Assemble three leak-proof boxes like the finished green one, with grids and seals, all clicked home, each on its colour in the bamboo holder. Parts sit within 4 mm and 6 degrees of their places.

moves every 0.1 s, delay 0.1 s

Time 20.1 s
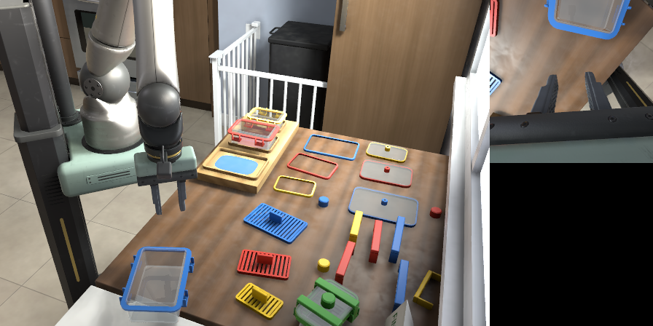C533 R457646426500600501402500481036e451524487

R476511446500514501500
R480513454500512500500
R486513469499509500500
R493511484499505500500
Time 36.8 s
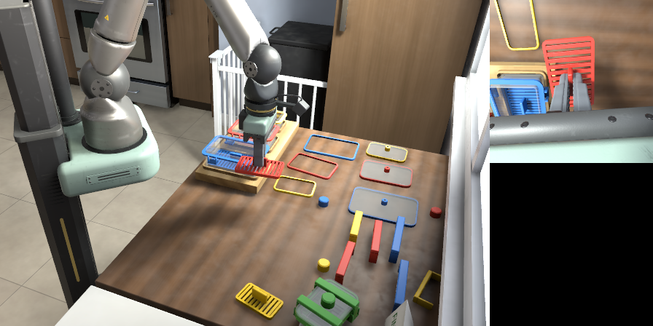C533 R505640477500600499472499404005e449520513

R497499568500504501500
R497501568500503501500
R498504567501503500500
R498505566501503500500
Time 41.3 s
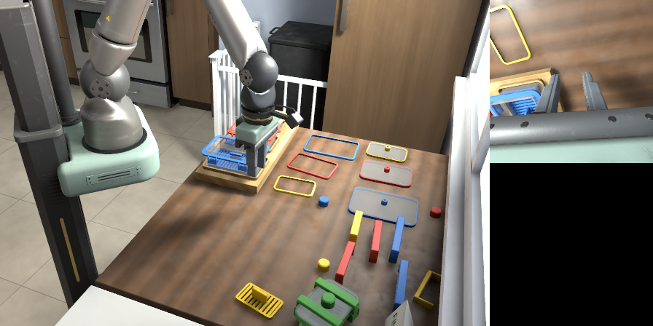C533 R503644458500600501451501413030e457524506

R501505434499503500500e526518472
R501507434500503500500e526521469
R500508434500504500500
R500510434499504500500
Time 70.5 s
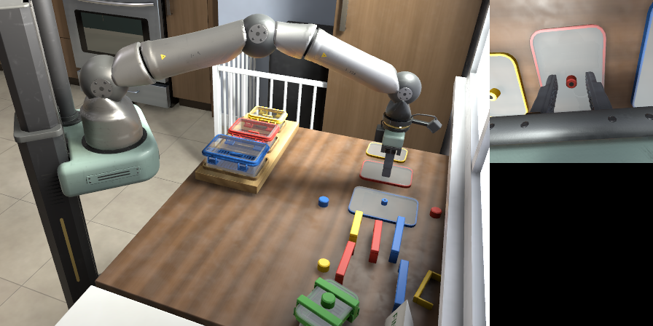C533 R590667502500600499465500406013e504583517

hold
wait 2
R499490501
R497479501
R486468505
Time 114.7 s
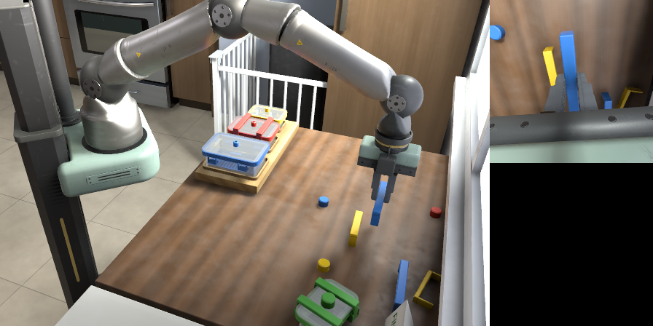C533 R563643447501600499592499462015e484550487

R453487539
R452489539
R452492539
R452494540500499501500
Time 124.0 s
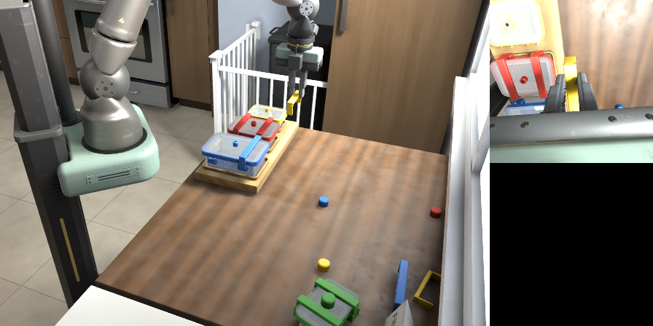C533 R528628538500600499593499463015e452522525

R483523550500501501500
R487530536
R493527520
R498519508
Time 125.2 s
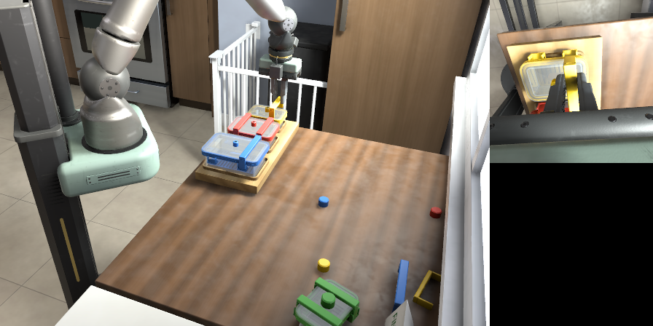C533 R521645558500600500592500462015e457527533

R500515500
R500514500
R500513500
R500511500
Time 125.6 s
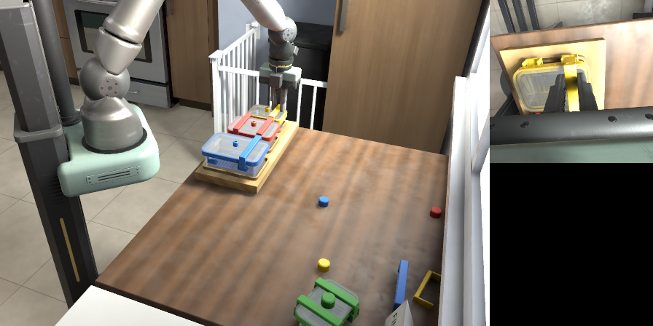C533 R521651558500600500592500461015e461530534

hold
hold
R499506500
R499502500
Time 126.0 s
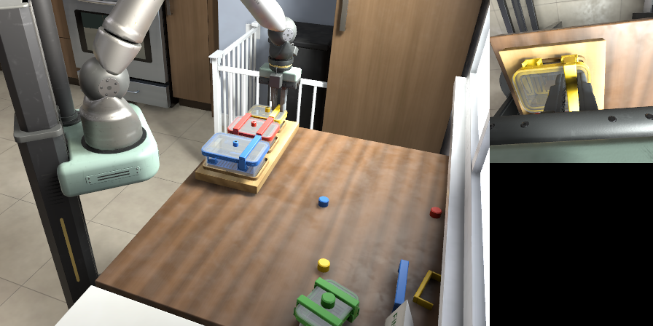C533 R521651558500600500592500461015e461530534

R499499500
R500496500
R500495500
hold
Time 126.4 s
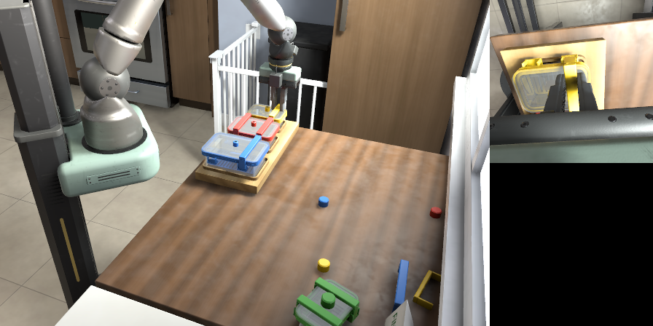C533 R521651558500600500592500461015e460529534

hold
hold
R500502500
R500504500500500500515
R500503500
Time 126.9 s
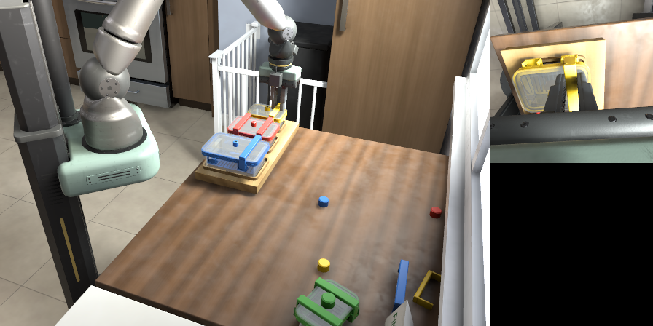C533 R521651558500600500592500461017e461529534

hold
hold
R500498500
R500489500
R501480496500499500500
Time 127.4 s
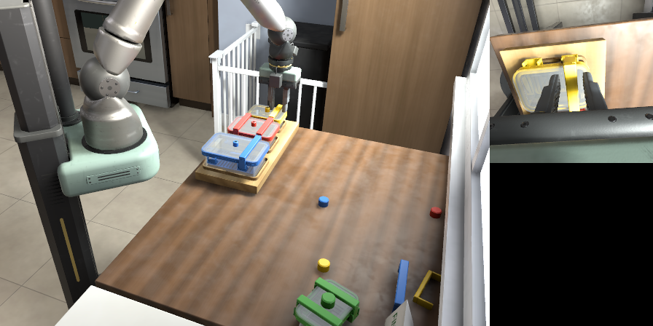C533 R521650558500600500592500461030e460529534

R507479477499497499500e490492491
R514483457497496499520
R517489443496495500500
R520494436496494500500
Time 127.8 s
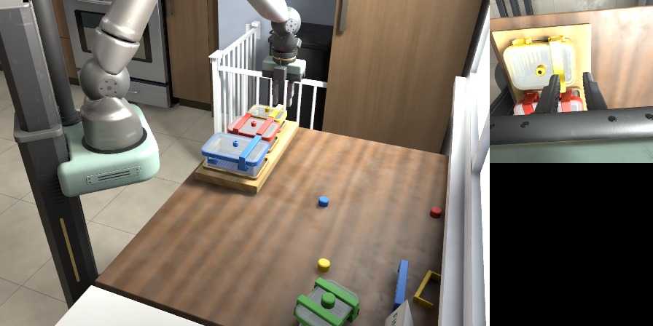C533 R525642545501600497594498466045e457526527

R521497434496493500500
R520498435495493500500
R520498435495493500500
R521499434495494500500
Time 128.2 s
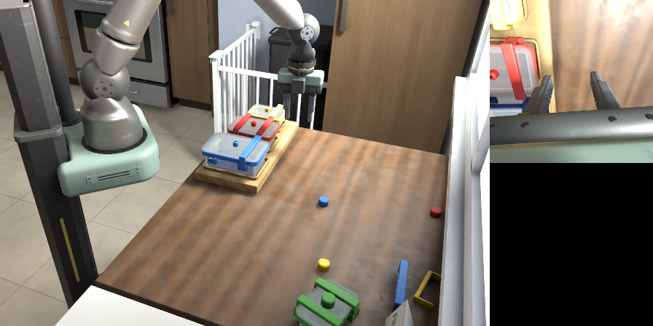C533 R534640516502600491597496476050e462527518

R521501433495494500500
R520501435496493500500
R520501435496493500500
R521502434495494500500
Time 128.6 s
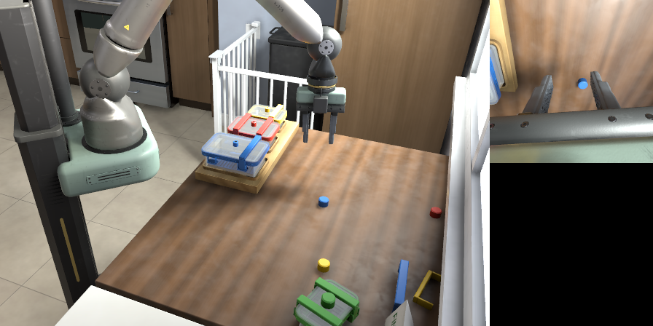C533 R544641486502599485599496487050e470532508

R521503435495494500500
R520504435495493500500
R520504434495494500500
R521505435495494500500e519526474
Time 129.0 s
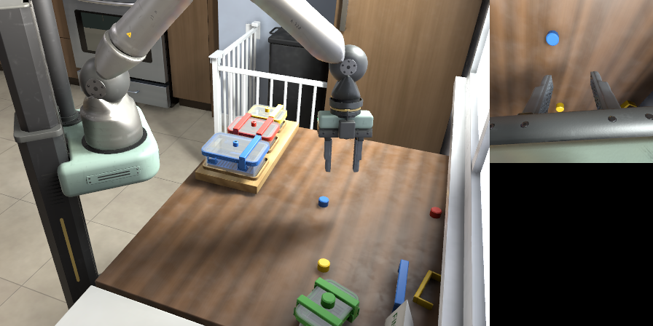C533 R553642457503598478600496497050e478541495

R521507435495493500500e519529472
R521508435495494500500e518533468
R520510435495494501500e518539466
R520513437495494501500e517545466
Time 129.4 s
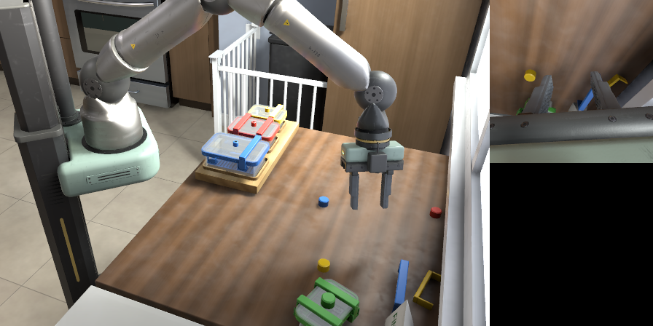C533 R562645427504596472600498507050e487557481

R519517443496494500500e514548468
R516519452497495500500
R511518470497497500500
R507516486
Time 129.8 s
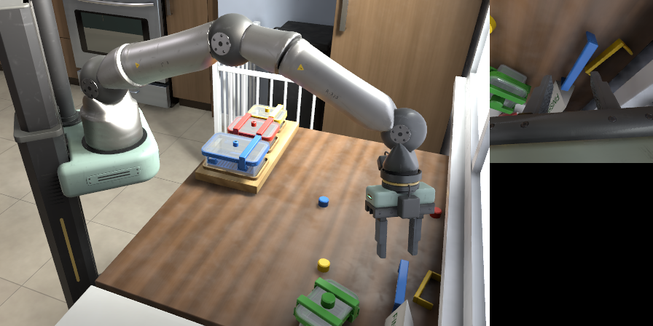C533 R569653404505594467599500515050e492577469

R504509496
hold
hold
hold
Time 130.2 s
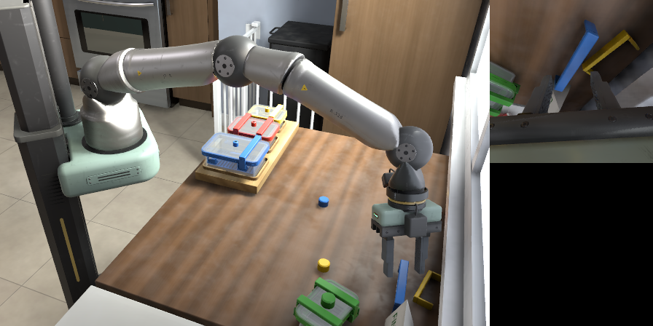C533 R570656402505594466599500515050e492580468

hold
hold
R500507499
R500514498
R500515498
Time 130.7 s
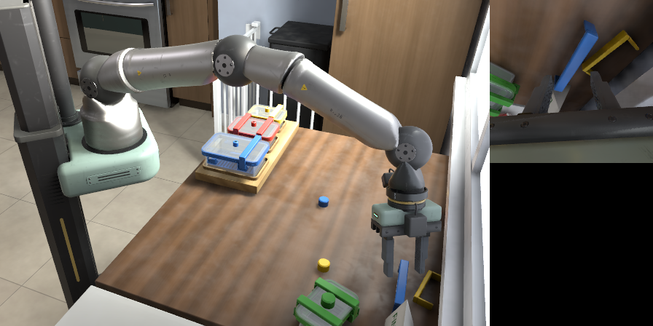C533 R570658401505594466599500515050e493581468

R500512498
R500506499
hold
R500500500
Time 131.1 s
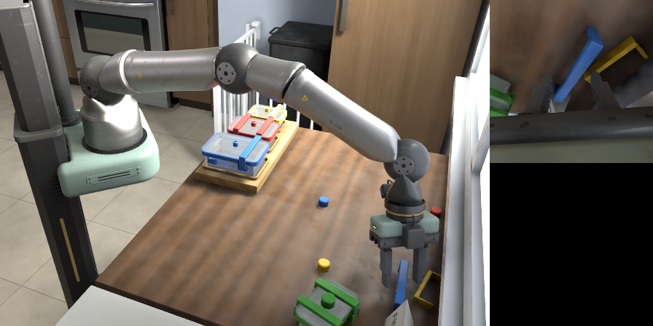C533 R570662401505594466599500515050e493583467

R501500500500500500460
R500501500500500500460
R500500500500500500465
hold
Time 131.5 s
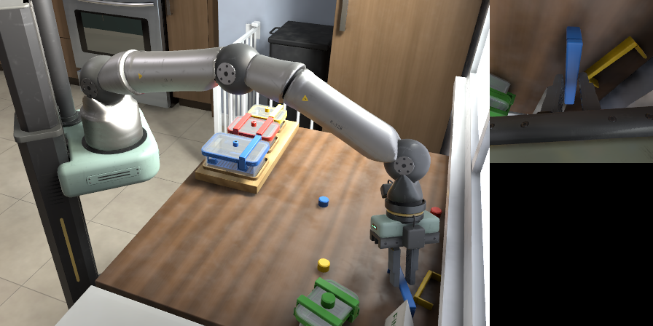C533 R570662401506594466599500515015e493584467

hold
hold
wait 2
R499490501
R497479503
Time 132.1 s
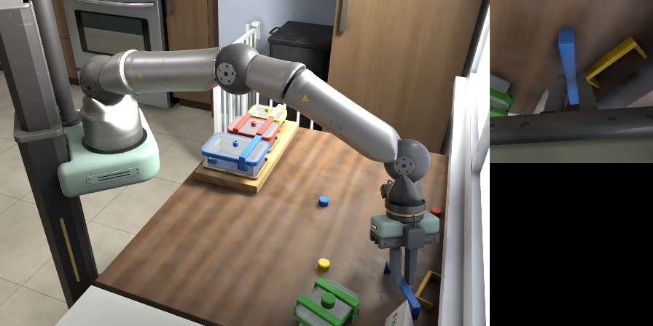C533 R570662401505594466599500515015e493584467

R489468513500502500500
R480464525500504500500
R470465537500505500500
R463472543501506501500
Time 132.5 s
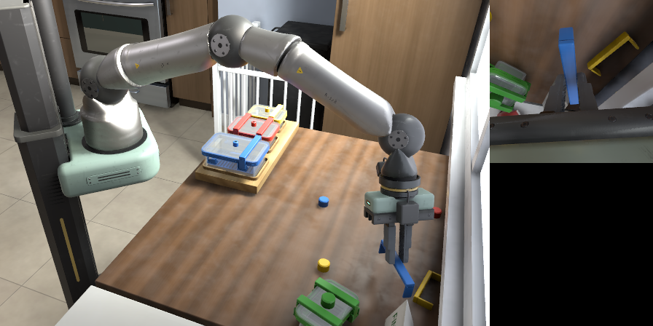C533 R564647409505594466599499512015e487560477

R460477547501507501500
R459482549501508501500
R458485549501508501500
R458488550501508501500
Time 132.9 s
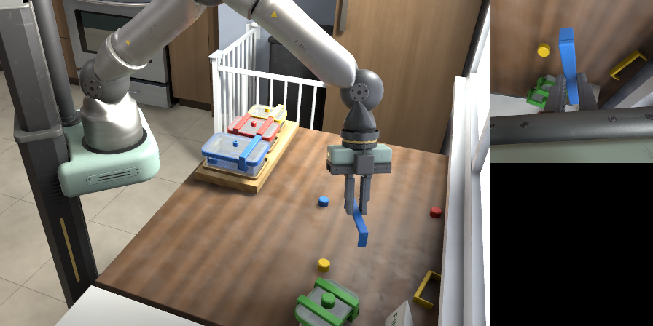C533 R546638430501594466600499501015e474539492

R458490551501508501500
R458491551501508501500
R458493550500508501500
R458494550500508501500
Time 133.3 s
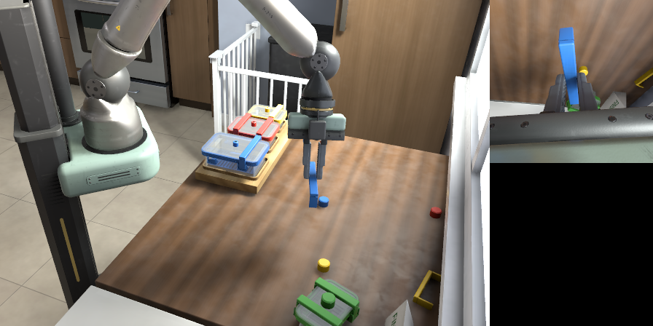C533 R527633452497594467599499489015e459526505

R458496551500508501500
R457497551500508501500
R458499551500508501500
R458500551500508501500
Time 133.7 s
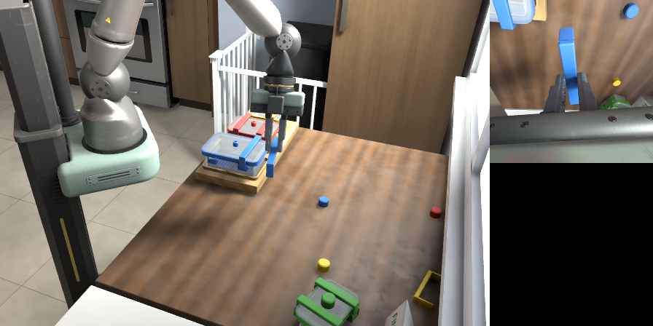C533 R510632472494594467598499479015e447519511

R458502551500508501500
R459505550500508501500
R463508545500507501500
R469511538500506501500
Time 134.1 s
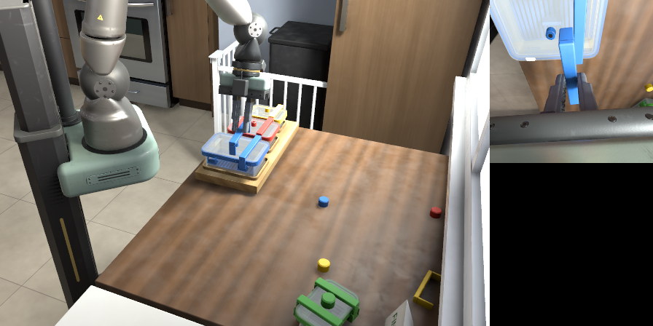C533 R492633494490594468595499468015e432515514

R479513525
R490512514501502500500
R496507506
R499502502
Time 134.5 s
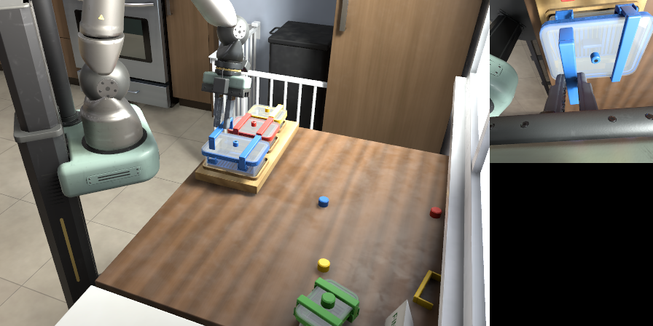C533 R481638506487594469593500462015e430515516

hold
R501500500
R501502500
R501508500
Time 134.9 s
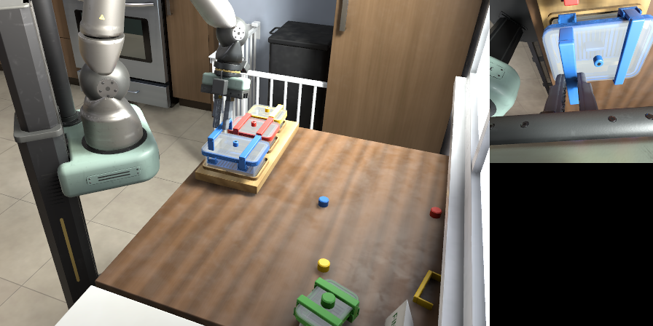C533 R481639506487594469593500462015e430515516

R501514499499500501500
R500517499
R500518500500500500500
R500517499
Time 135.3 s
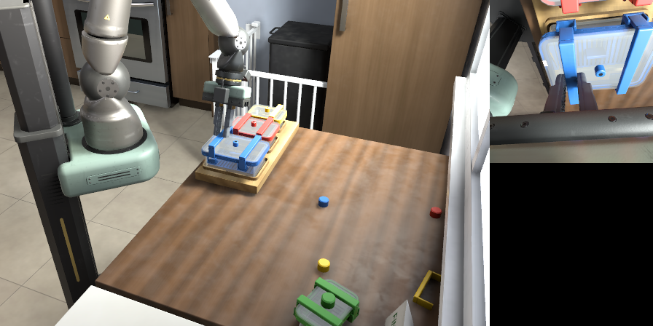C533 R482645506487594468593500462015e436516518

R500515499
R500511499
R500510499
R500506499
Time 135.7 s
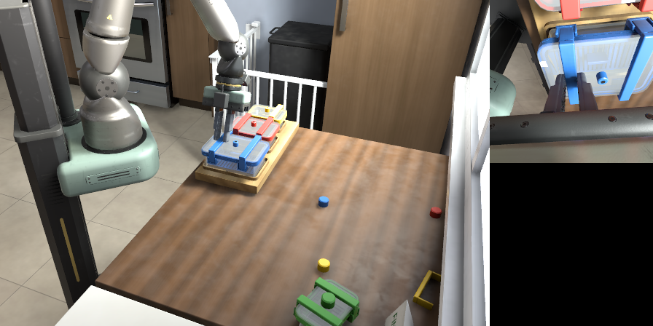C533 R482648506487594468593500462015e440517520

R500502500
R500499500
R501496500
hold
